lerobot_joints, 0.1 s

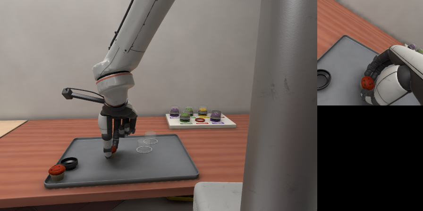R joints -57 20 123 -86 33 115, 441 423 848, 5 10 -99, 100 7 6, 35, tips 22 39 176, 33 95 178, 9 95 177, -14 57 90, -30 56 81. Torso joints 491. Base. Camera -215 249 1143, 97 2 -22, 3 -100 0
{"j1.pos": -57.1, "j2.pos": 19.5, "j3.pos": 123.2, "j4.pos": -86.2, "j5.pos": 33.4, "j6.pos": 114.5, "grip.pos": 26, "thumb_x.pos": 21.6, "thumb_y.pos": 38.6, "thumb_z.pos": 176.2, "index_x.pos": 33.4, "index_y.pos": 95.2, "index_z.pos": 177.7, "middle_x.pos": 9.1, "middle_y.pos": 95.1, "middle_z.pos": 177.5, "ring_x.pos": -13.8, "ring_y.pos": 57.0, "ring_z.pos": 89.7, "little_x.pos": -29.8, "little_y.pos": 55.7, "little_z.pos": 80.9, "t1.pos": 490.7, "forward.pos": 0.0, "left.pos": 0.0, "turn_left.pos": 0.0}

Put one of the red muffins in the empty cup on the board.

{"j1.pos": -55.2, "j2.pos": 15.6, "j3.pos": 122.8, "j4.pos": -79.4, "j5.pos": 33.7, "j6.pos": 105.3, "grip.pos": 14, "thumb_x.pos": 22.3, "thumb_y.pos": 42.5, "thumb_z.pos": 175.4, "index_x.pos": 33.1, "index_y.pos": 92.8, "index_z.pos": 177.2, "middle_x.pos": 9.1, "middle_y.pos": 92.3, "middle_z.pos": 176.9, "ring_x.pos": -13.8, "ring_y.pos": 57.6, "ring_z.pos": 85.6, "little_x.pos": -29.6, "little_y.pos": 56.7, "little_z.pos": 78.0, "t1.pos": 490.8, "forward.pos": 0.0, "left.pos": 0.1, "turn_left.pos": 0.0}
